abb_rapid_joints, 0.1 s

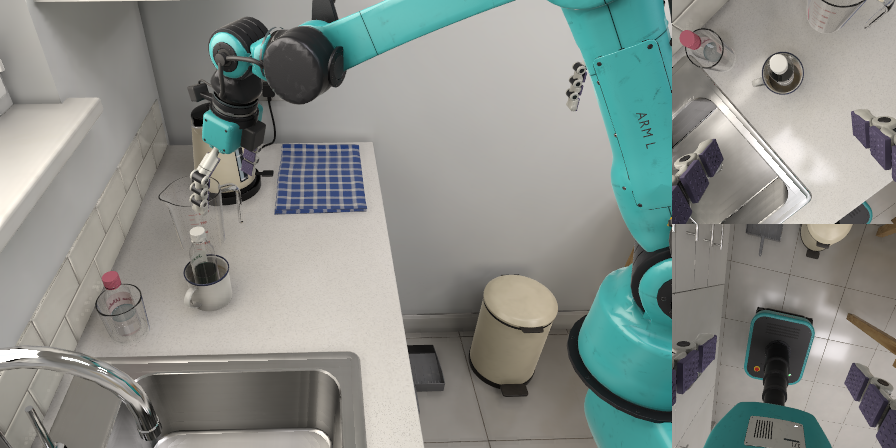R joints -28 18 111 0 90 28, 487 63 361, 0 0 -100, 0 -100 0, 116. L joints 61 32 119 0 75 0, 343 740 294, 13 23 -96, 88 -48 0, 116. Torso joints 361. Camera -367 576 779, 79 -2 -62, -3 -100 0
T_ROB_R: MoveAbsJ [-27.7,17.8,110.9,0.0,90.0,27.7], vmax, fine, tool0;
T_ROB_R: g_MoveTo 116.0;
T_ROB_L: MoveAbsJ [61.0,31.6,118.5,0.0,74.6,0.1], vmax, fine, tool0;
T_ROB_L: g_MoveTo 116.0;
Set_torso [361.2];

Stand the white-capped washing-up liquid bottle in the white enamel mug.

Stop;
